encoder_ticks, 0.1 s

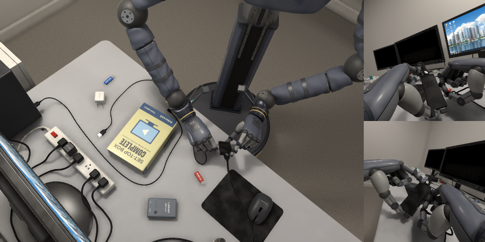R joints 21 43 -81 79 57 28 11, 429 -106 43, 25 61 -75, 79 31 52, 0, tips 18 34 107, 19 54 108, 7 44 67, -10 42 60, -22 40 54. L joints 20 17 -91 74 -81 -59 149, 429 -56 71, 60 -52 -61, -74 -6 -67, 61, tips 15 5 124, 15 -97 125, 7 -45 63, -10 -43 56, -22 -42 51. Torso joints 830. Base. Camera 880 -230 1028, -48 0 -88, -14 99 7
2288,2533,1131,2949,2697,2362,2174,0,18,34,107,19,54,108,7,44,67,-10,42,60,-22,40,54,2281,2240,1007,2889,1124,1374,3744,61,15,5,124,15,-97,125,7,-45,63,-10,-43,56,-22,-42,51,830,0,0,2048

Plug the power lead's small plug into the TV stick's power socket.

2380,2514,1001,2861,2596,2463,2386,0,19,38,105,20,51,107,7,44,67,-10,41,59,-22,41,54,2280,2240,1007,2890,1122,1373,3745,46,16,-28,124,17,-65,125,7,-45,63,-10,-43,56,-22,-42,51,830,0,0,2048
